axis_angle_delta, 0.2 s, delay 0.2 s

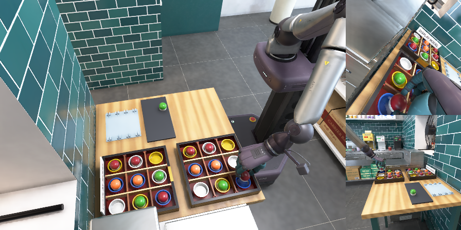R 361 491 77, 4 0 -100, 100 6 4, 18, tips 15 24 124, 15 69 125, 7 44 70, -10 41 62, -21 39 56. Base. Camera 659 815 831, -8 -64 -77, -99 13 0

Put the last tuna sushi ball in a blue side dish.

position: -0.2 0.4 -0.5; rotation: -0.12 0.07 0.99 0.5; gripper: 1.5; thumb: 0.0 0.2 0.0; index: 0.0 -0.2 0.0; middle: 0.0 0.0 0.0; ring: 0.0 0.0 0.0; little: 0.0 0.0 0.0
base: 0.0 0.0 0.0
